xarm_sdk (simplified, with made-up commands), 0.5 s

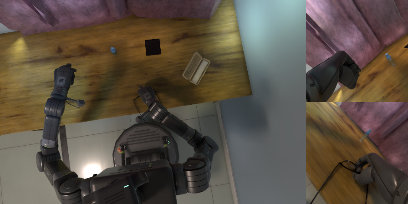R 405 -67 20, 16 7 -98, 91 37 18, 8, tips 16 37 124, 24 61 125, 6 60 125, -10 40 65, -21 39 58. L 538 231 241, 47 -12 -87, -85 21 -49, 0, tips 21 -44 80, 18 -46 124, 6 -44 74, -10 -40 66, -22 -39 60. Base. Camera 227 -110 1313, 10 0 -100, -15 -99 -1
right.set_servo_cartesian([404.8, -67.3, 19.5, 169.8, -0.2, 112.0])
right.set_gripper_position(71)
right.move_thumb(15.5, 37.4, 123.6)
right.move_index(23.7, 60.9, 125.1)
right.move_middle(6.1, 60.0, 125.1)
right.move_ring(-9.5, 40.1, 64.8)
right.move_little(-21.2, 39.0, 58.5)
left.set_servo_cartesian([537.8, 231.1, 240.8, -150.7, 0.2, -104.1])
left.set_gripper_position(0)
left.move_thumb(20.9, -44.0, 80.2)
left.move_index(17.7, -46.2, 124.0)
left.move_middle(6.3, -43.8, 74.1)
left.move_ring(-10.2, -40.0, 66.0)
left.move_little(-22.0, -38.5, 60.1)
base.move(0.0, 0.0, 0.0)

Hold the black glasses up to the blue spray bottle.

right.set_servo_cartesian([404.5, -67.1, 19.7, 169.8, -0.2, 112.0])
right.set_gripper_position(36)
right.move_thumb(15.6, 41.5, 122.7)
right.move_index(23.2, 58.4, 124.3)
right.move_middle(6.5, 57.9, 124.5)
right.move_ring(-9.7, 40.1, 64.8)
right.move_little(-21.4, 39.3, 59.3)
left.set_servo_cartesian([538.0, 231.1, 240.7, -150.8, 0.2, -104.1])
left.move_thumb(20.9, -44.1, 79.9)
left.move_index(17.4, -47.5, 125.0)
left.move_middle(5.7, -44.1, 74.4)
left.move_ring(-10.2, -40.0, 65.8)
left.move_little(-21.9, -38.5, 60.1)
base.move(-0.2, -0.2, 0.0)
